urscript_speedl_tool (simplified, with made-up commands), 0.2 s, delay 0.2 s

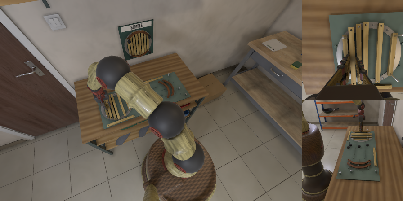R -345 882 468, -1 100 1, 92 0 39, 17. Camera 938, 0 86 51, 100 -1 0

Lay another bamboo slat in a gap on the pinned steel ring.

speedl(in_tool([-0.001, -0.001, 0.020, 0.00, 0.00, 0.00]), a=5)
rq_move(237)
